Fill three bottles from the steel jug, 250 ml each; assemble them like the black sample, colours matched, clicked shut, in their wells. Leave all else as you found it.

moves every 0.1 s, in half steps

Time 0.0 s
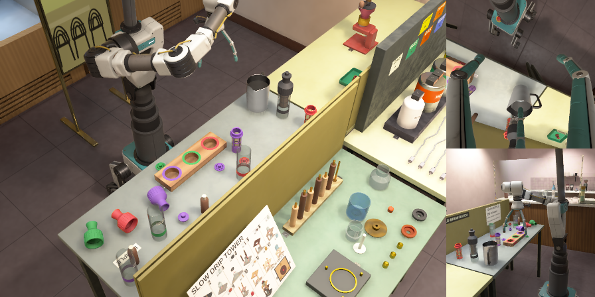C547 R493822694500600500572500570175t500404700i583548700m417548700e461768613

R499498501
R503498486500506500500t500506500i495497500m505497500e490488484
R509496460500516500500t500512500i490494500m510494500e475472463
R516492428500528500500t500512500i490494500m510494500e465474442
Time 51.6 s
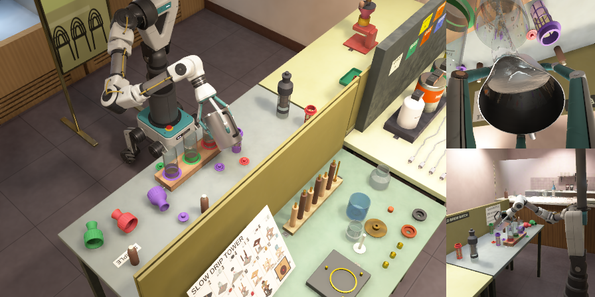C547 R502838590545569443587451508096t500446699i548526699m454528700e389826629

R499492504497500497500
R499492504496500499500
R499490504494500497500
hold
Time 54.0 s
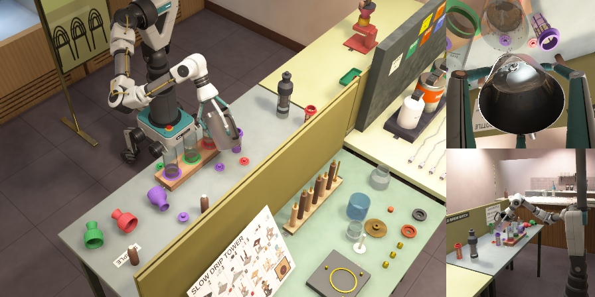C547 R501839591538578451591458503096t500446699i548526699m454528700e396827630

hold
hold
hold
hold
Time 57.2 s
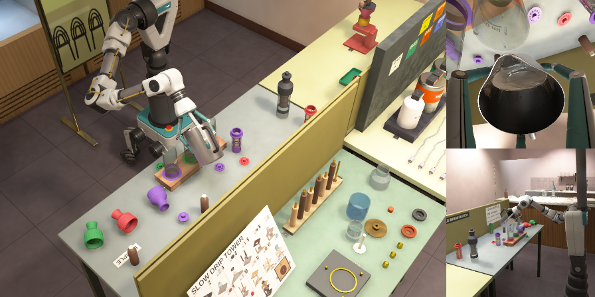C547 R483837569546566441586449509096t500446699i548526699m454528700e372827631

R499490504490500493500
R500490506494500494500
R500490506494500494500
R499490504494500494500
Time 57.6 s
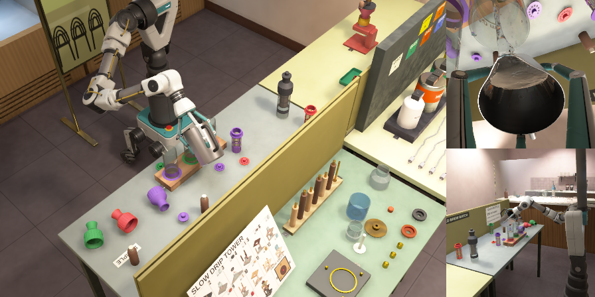C547 R483837569548563439584447511096t500446699i548526699m454528700e370828632

hold
R499490504494500497500
hold
hold
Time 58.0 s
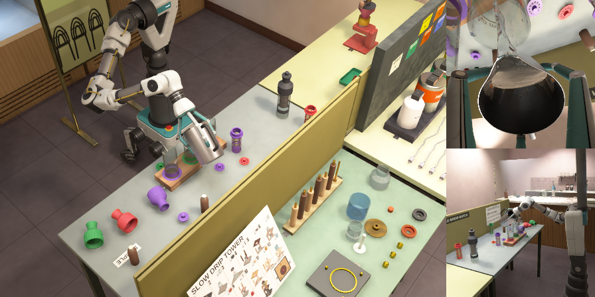C547 R483837568549561437583446512096t500446699i548526699m454528700e368828633

R500490506499500499500
R500490506497500497500
hold
R497492506497500497500
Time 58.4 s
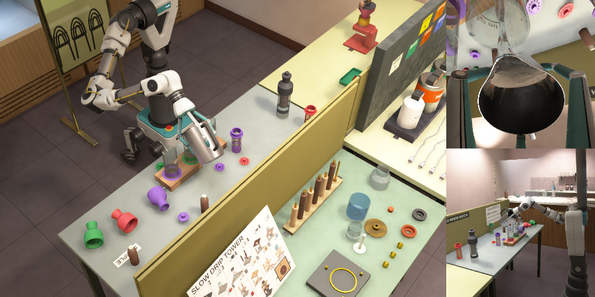C547 R483836568549559436583445513096t500446699i548526699m454528700e368829633

hold
R499492504496500499500
R500490506
R500490506496500499500
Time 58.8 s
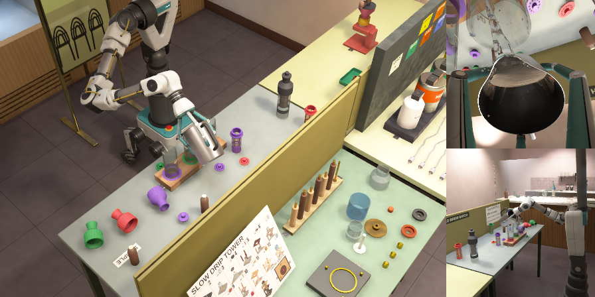C547 R483836568550558436582445513096t500446699i548526699m454528700e367829633

R500490506497500497500
R499492504
R499492504497500497500
hold
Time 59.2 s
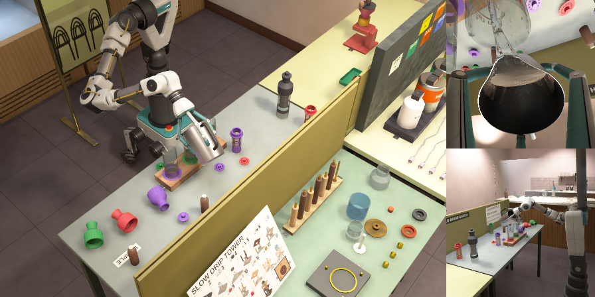C547 R483836568551557435581444514096t500446699i548526699m454528700e366829633

R500492506497500497500
hold
R500492506497500497500
hold
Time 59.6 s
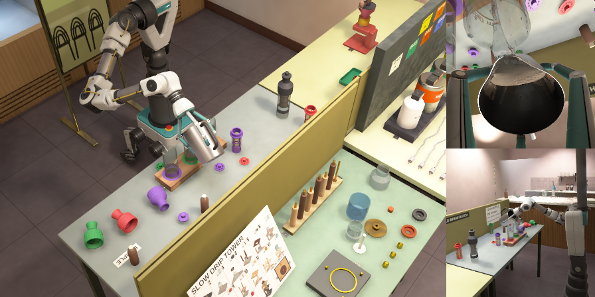C547 R483836568551555434581443515096t500446699i548526699m454528700e366829634

R499490504496500499500
hold
hold
R499492504497500497500
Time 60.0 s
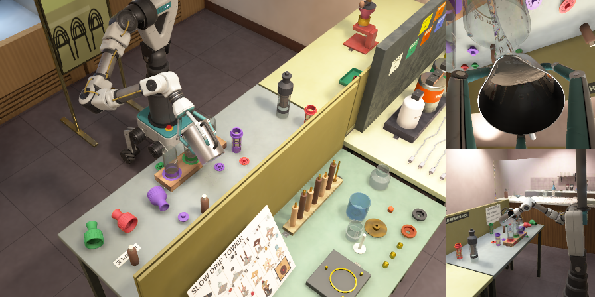C547 R483835568551554434581443515096t500446699i548526699m454528700e365829634

hold
R497492506497500497500
hold
R500492506496500499500
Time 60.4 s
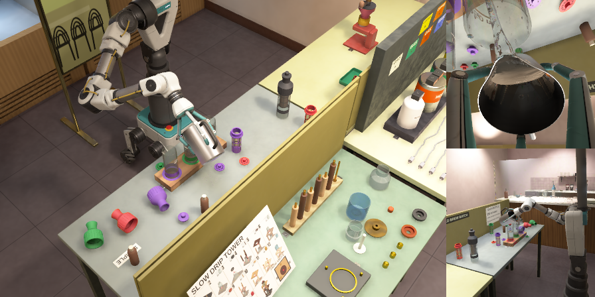C547 R483835568552553433580442516096t500446699i548526699m454528700e364829634

hold
hold
R499492504499500499500
R499492504497500497500
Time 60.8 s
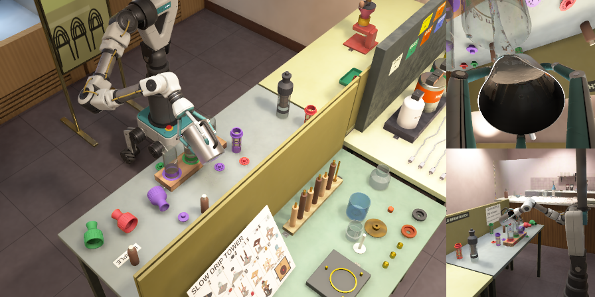C547 R483835568552552432580442517096t500446699i548526699m454528700e364830634

Re497512506
R500492506497500497500e503520508
R500492506e504524510
hold
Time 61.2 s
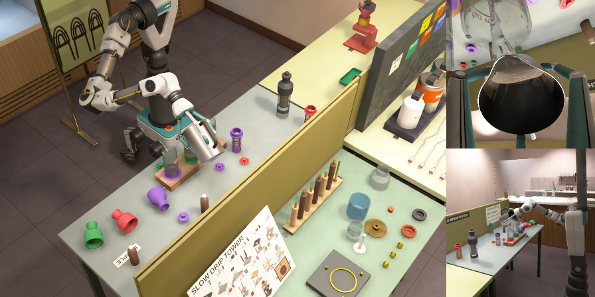C547 R484834568553550432579441517096t500446699i548526699m454528700e364832635

R500492506496500499500
R500492506e497512506
Re501518507
R499492504497500497500e504522510
